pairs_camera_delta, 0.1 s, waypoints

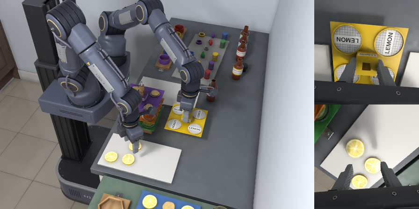R -96 148 1211, -2 71 70, 52 61 -60, 56. L 122 44 1315, -1 72 70, -29 66 -69, 40. Camera 1876, 2 -72 -70

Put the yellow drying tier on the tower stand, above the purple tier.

R: position x=+0 y=+0 z=+0 rotation rx=-0.3 ry=+0.0 rz=+0.3 | L: position x=-17 y=-74 z=-67 rotation rx=-0.1 ry=+0.0 rz=-0.1 grip=-10
